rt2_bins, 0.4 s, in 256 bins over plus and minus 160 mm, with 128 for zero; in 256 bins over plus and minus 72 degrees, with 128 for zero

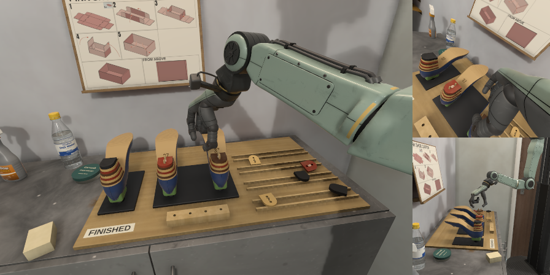R 583 81 176, -1 17 -98, 100 -3 -2, 37, tips 19 18 137, 20 95 139, 8 53 88, -14 48 79. Base. Camera 144 282 423, 80 -41 -43, -47 -88 -5

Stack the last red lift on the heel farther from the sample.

0 112 63 112 120 128 159 171 130 129 127 128 128 128 128 128 129 128 128 128 128 128 128
